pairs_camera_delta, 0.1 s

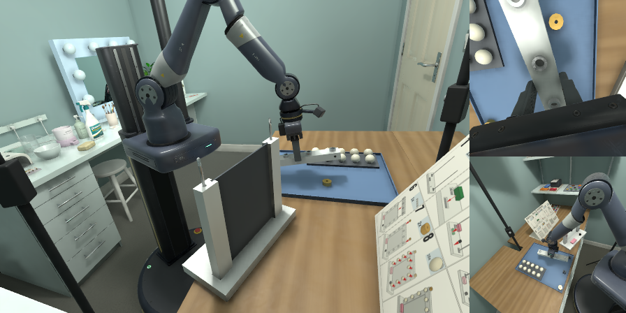R 207 -7 797, 23 90 37, -18 41 -89, 40. Base. Camera 454, -12 -90 -43

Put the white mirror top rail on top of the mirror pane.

position x=-25 y=-11 z=-16 rotation rx=-4.2 ry=-4.0 rz=-6.9 grip=-40 | base forward=+0 left=+0 turn_left=+0.0
